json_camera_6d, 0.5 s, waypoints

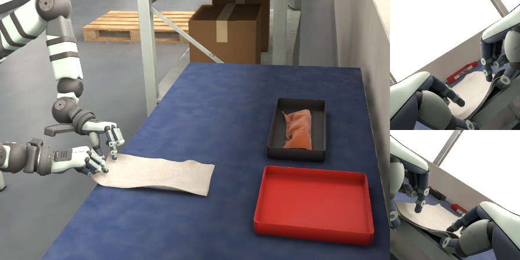R -219 96 1174, 63 53 57, 77 -51 -38, 3, tips 13 26 105, 14 47 106, 5 36 63, -8 34 56. L -200 65 1239, 43 89 -15, -74 44 51, 24, tips 12 -2 105, 14 -41 104, 5 -37 61, -8 -34 55. Base. Camera 606, -4 -90 -43
{"right": {"position": [-0.219, 0.096, 1.174], "rotation": [-0.086, -0.678, 0.730, 0.774, -0.506, -0.379], "gripper": 0.003, "thumb": [0.013, 0.026, 0.105], "index": [0.014, 0.047, 0.106], "middle": [0.005, 0.036, 0.063], "ring": [-0.008, 0.034, 0.056]}, "left": {"position": [-0.200, 0.065, 1.239], "rotation": [-0.518, 0.104, -0.849, -0.740, 0.445, 0.505], "gripper": 0.024, "thumb": [0.012, -0.002, 0.105], "index": [0.014, -0.041, 0.104], "middle": [0.005, -0.037, 0.061], "ring": [-0.008, -0.034, 0.055]}, "base": [0.000, 0.000, 0.000]}

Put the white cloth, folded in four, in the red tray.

{"right": {"position": [-0.217, 0.089, 1.170], "rotation": [-0.086, -0.678, 0.730, 0.774, -0.507, -0.379], "gripper": 0.000, "thumb": [0.013, 0.035, 0.105], "index": [0.015, 0.038, 0.104], "middle": [0.005, 0.037, 0.063], "ring": [-0.008, 0.034, 0.055]}, "left": {"position": [-0.198, 0.058, 1.234], "rotation": [-0.517, 0.104, -0.849, -0.740, 0.445, 0.505], "gripper": 0.016, "thumb": [0.012, -0.012, 0.104], "index": [0.014, -0.042, 0.105], "middle": [0.005, -0.037, 0.063], "ring": [-0.008, -0.034, 0.056]}, "base": [0.000, 0.000, 0.000]}
